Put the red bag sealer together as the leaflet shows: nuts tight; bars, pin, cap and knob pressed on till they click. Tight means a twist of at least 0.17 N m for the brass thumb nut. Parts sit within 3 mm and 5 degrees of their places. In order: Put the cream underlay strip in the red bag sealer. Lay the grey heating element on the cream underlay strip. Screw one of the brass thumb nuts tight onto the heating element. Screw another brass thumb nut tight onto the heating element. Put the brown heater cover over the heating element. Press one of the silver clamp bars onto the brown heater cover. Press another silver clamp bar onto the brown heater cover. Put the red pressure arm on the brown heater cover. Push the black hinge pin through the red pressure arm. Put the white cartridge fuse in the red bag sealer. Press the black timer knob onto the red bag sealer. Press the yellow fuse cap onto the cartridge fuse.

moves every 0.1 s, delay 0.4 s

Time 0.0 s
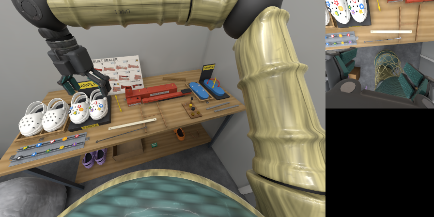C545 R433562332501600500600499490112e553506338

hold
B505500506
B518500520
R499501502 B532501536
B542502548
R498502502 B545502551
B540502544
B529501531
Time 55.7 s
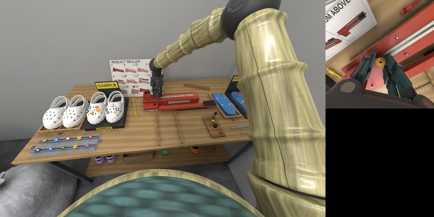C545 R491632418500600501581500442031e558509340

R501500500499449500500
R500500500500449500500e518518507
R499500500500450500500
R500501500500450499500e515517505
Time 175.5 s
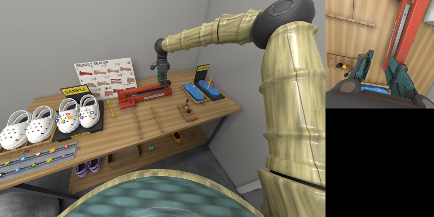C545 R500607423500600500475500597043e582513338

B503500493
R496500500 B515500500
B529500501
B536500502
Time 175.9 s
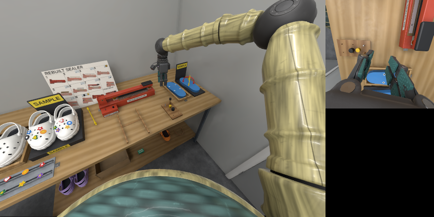C545 R500607423500600500475499597043e579513340

B535500503
B527500503
hold
B503500508
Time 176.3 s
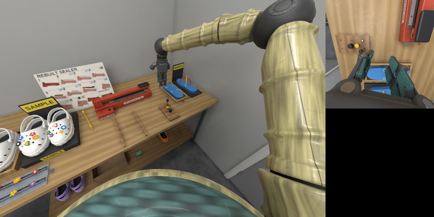C545 R500607423500600501475499597043e579513342

B500500518
B500500530
R497502501e500503502 B500500542
B500500553
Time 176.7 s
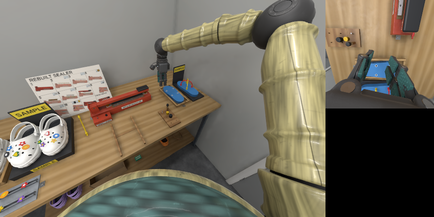C546 R500608423500600500475500597043e578513340

R498499499 B500500562
B500500569
B500500573
R499501500 B500500574
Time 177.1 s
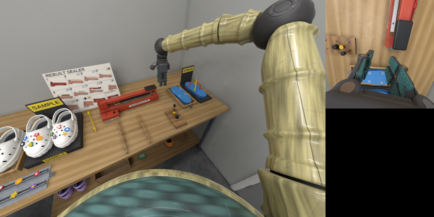C545 R499607423500600500475500597043e576514342

B500500573
B500500570
B500500564
B500500555
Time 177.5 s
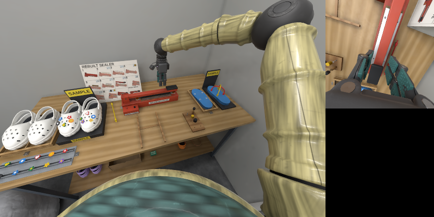C545 R499607423500600500475500597043e575514342

R501499499 B500500545
R502499499500500500500 B500500533
B500500520
R502499500 B500500508
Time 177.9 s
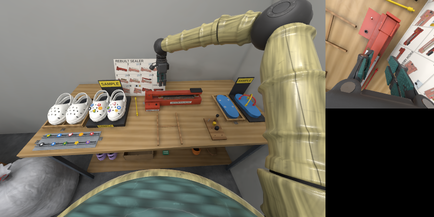C545 R499607423500600500475500597043e579514340

R502499500
hold
hold
hold
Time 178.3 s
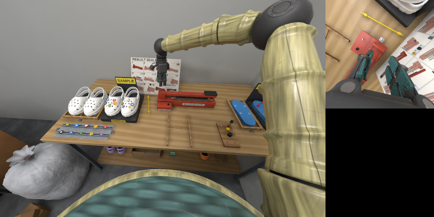C545 R499607423501600500475500597043e579514340

R504500497
R509501494500501500500
R516501490500502500500
R523502485500502500500
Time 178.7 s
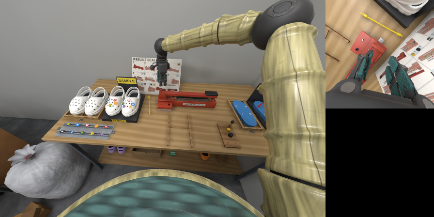C545 R500607423500600500475500597043e579514340

R532503479500503500500
R538504475500503500497e537491482
R541503474500504500500e540492480
R543504473499504500500e539492478
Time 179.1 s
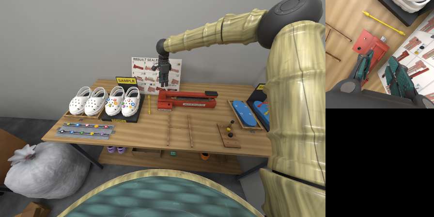C545 R505608420500600500477500597043e586511336

R543504473499504500500e538492476
R542505472499504500500e538495476
R543505472499504499500e537496475
R543504473500504499500e536496473
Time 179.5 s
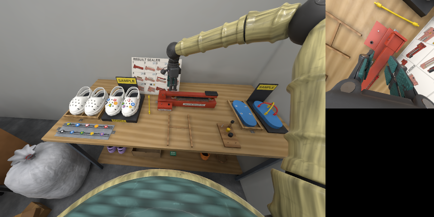C545 R519609410500600501481499598040e598508330

R543504473500504500497e536498471
R543504473499504500500e535499471
R543505473499504499500e534501470
R542505473499504499500e534502468
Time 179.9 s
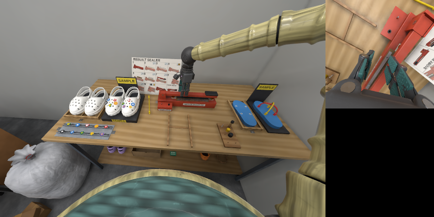C545 R540612396500600501488500599040e619504315

R543505472499504500500e534504466
R543504472499504500500e534505465
R543504473500504499500e533508464
R542504473500504499497e532510463
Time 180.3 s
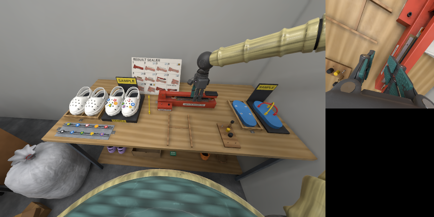C545 R559614384500600501494499600037e634505301

R543504473499504499500e531512461
R543504473499504499500e530514460
R542505473499504499500e529517460
R540506475499503499500e527519462
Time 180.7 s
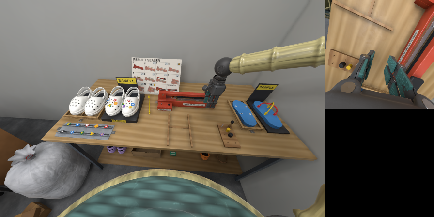C545 R578616371500600501501499600037e649509284

R533508479499503499500
R526509484
R518509489500502499500
R510509493
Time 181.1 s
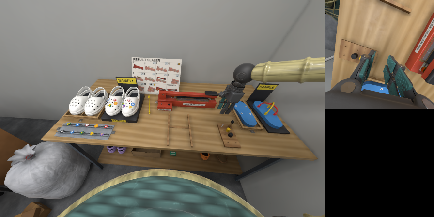C545 R596618359499600500507500600034e663517265

R505507498
R501505500
hold
hold
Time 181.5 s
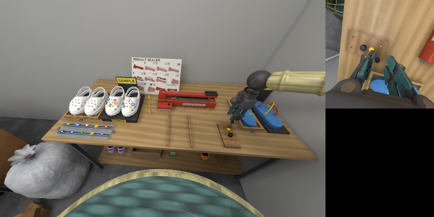C545 R606622352500600500510500600034e668522257

hold
hold
hold
R499500500
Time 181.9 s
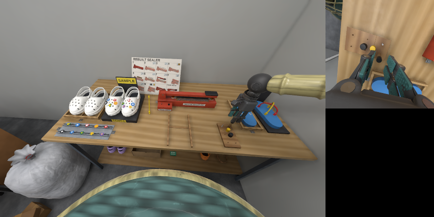C545 R607624352500600500510500600034e668522257

hold
R499500501
hold
R500500500
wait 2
R500502499
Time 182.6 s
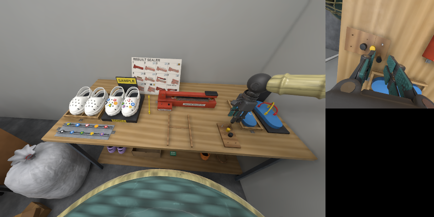C545 R607624352500600500510500600034e668522258

R502505499
R503509499
R503512499e503508501
R501513499
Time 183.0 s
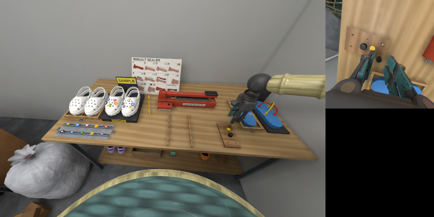C545 R607625352500600500510500600034e668522258

R500513499
R500510500
R499506500
R499502500
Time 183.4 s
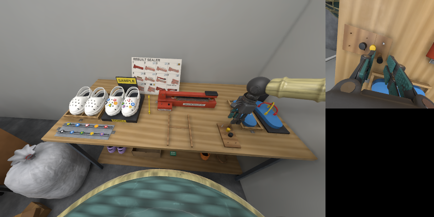C545 R608630351500600500510500600034e669525258

hold
R500499500500500500466
hold
hold
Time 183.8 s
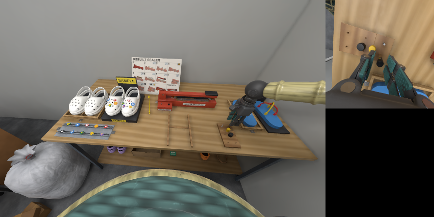C545 R608633351500600500510500600034e669525259

hold
hold
hold
R499497500
